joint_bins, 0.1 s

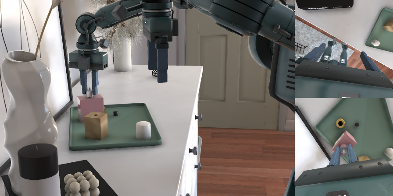R joints -58 141 19 56 -40 69 107, 551 -474 1060, 0 -2 -100, -90 43 -1, 23. L joints 117 7 -91 82 -64 96 -103, 415 -37 1217, 0 0 -100, 0 -100 0, 110. Torso joints 472. Base. Camera 598 1008 1467, -14 -95 -28, -99 16 -2

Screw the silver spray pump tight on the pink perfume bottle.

128 128 128 128 129 128 130 0 128 128 128 128 128 128 128 255 128 128 128 128
